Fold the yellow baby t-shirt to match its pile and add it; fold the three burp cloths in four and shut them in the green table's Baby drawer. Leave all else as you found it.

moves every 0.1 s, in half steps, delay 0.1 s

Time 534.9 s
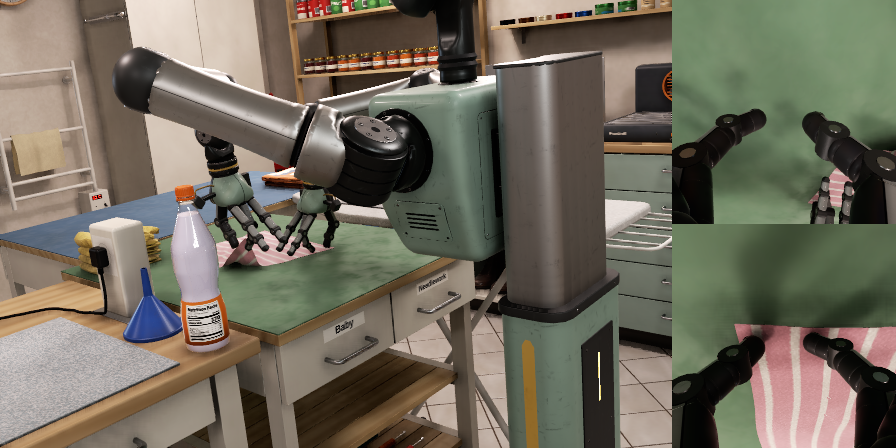C514 R478619679496600505424500435028t500476645i523603629m500522647r477602629e553531682 L441592603507599509426499567027t500523645i523397629m500479646r477397629e430505524

R547508482
R547508482t500497501
R549508483
R549508483
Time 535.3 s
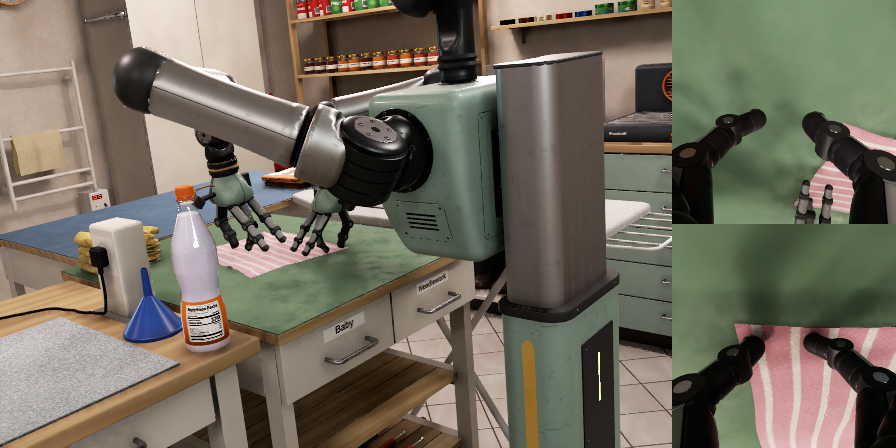C514 R486619676496600505424500435029t500476645i523603629m500522647r477602629e559531684 L441592603507599509426499567027t500523645i523397629m500479646r477397629e430505524

R544508484t500497500
R542508485
R537506486
R529506487
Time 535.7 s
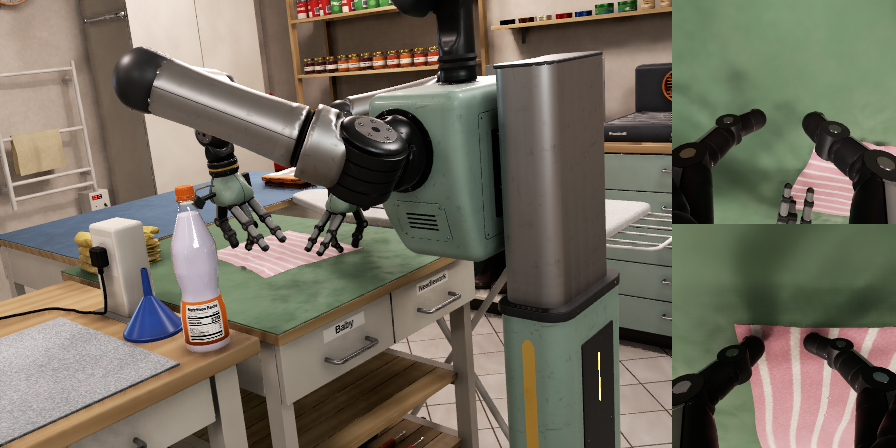C514 R495619673496600505424500435029t500476645i523603629m500522647r477602629e567532687 L441592603507599509426499567027t500523645i523397629m500479646r477397629e430505524

R519506493m500500499
Rm500501500
R507506498
Rt500498501
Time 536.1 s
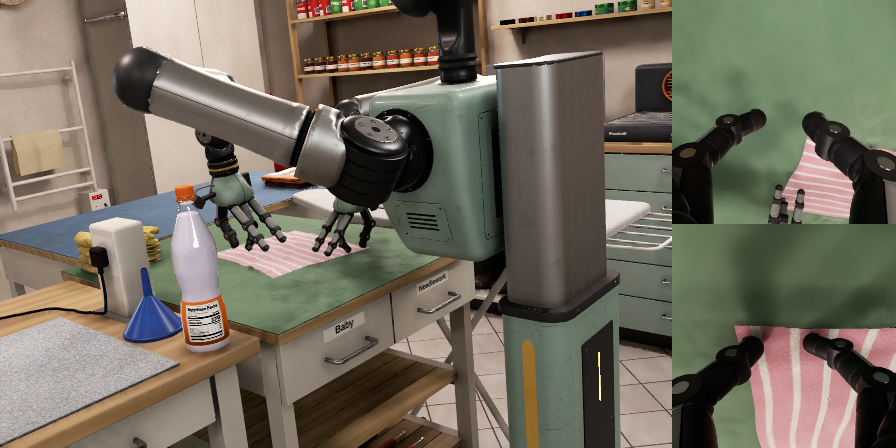C514 R498619672496600505424500435029t500476645i523603629m500522646r477602629e570532687 L441592603507599509425499567027t500523645i523397629m500479646r477397629e430505525

R505506497498500499500
R508506494m500500501
R514504489
R521504483t500499501
R529506477498502499500
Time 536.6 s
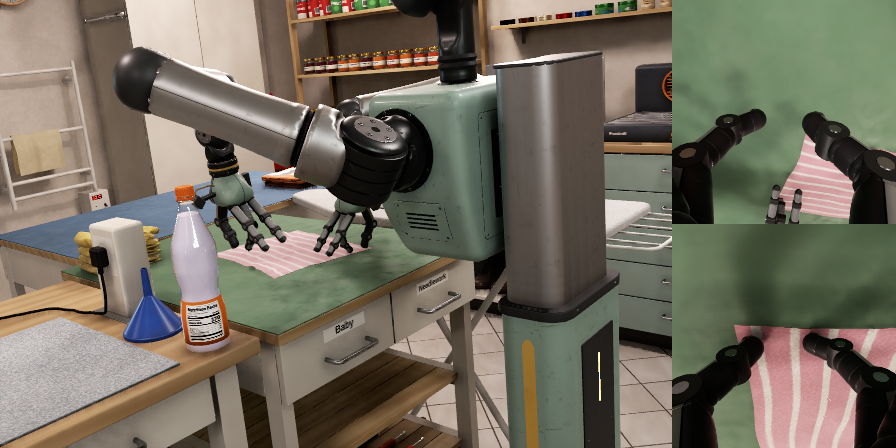C514 R500619670496600505424500435029t500475645i523603629m500522647r477602629e571532688 L441592603507599509426499567027t500523645i523397629m500479646r477397629e430505525

R533506474
R534506475m500501500
R535506473
R535506473
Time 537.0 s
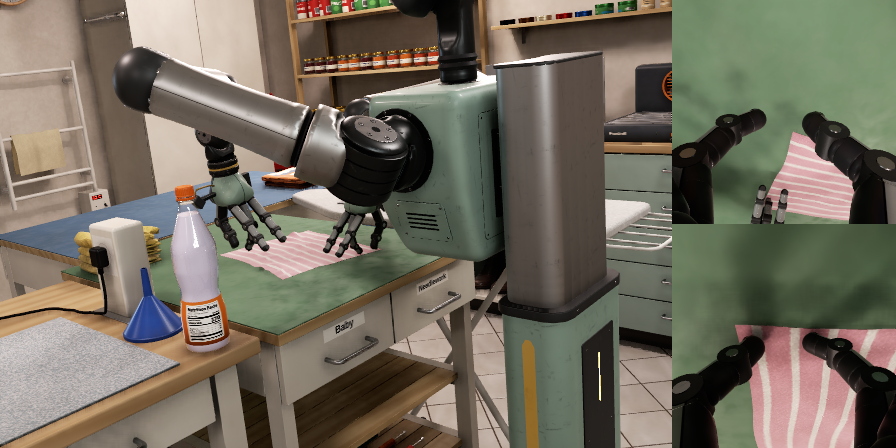C514 R506619666496600504423500436028t500476645i523603629m500522647r477602629e575533688 L441592603507599509426499567027t500523645i523397629m500479646r477397629e430505525

R533506474497502497500
R530506475
R525506478
R521506483
